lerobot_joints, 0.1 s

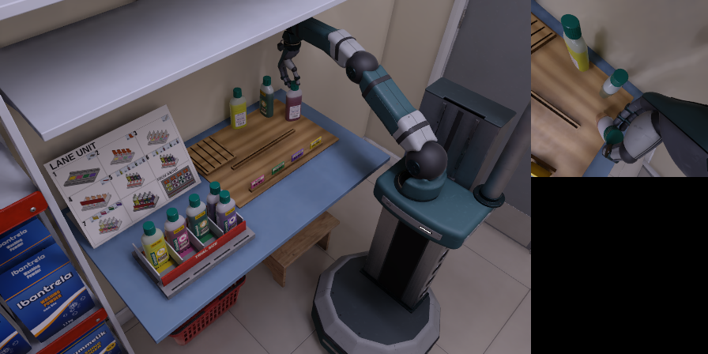R joints 99 59 37 84 -5, -30 -624 1038, 5 60 -80, -6 -79 -60, 36, tips 15 18 125, 21 69 126, 4 70 125. Torso joints 647. Base. Camera 1033 350 2022, -47 -50 -72, -73 68 1
{"j1.pos": 99.3, "j2.pos": 58.8, "j3.pos": 37.4, "j4.pos": 83.9, "j5.pos": -4.9, "grip.pos": 38, "thumb_x.pos": 15.2, "thumb_y.pos": 18.3, "thumb_z.pos": 124.7, "index_x.pos": 21.0, "index_y.pos": 68.8, "index_z.pos": 125.7, "middle_x.pos": 3.8, "middle_y.pos": 69.8, "middle_z.pos": 125.3, "t1.pos": 647.1, "forward.pos": 0.0, "left.pos": 0.0, "turn_left.pos": 0.0}

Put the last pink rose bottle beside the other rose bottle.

{"j1.pos": 99.3, "j2.pos": 58.7, "j3.pos": 38.0, "j4.pos": 83.4, "j5.pos": -5.0, "grip.pos": 21, "thumb_x.pos": 15.2, "thumb_y.pos": 18.5, "thumb_z.pos": 123.6, "index_x.pos": 21.0, "index_y.pos": 62.8, "index_z.pos": 125.7, "middle_x.pos": 3.8, "middle_y.pos": 64.8, "middle_z.pos": 125.2, "t1.pos": 646.7, "forward.pos": 0.0, "left.pos": 0.0, "turn_left.pos": 0.0}
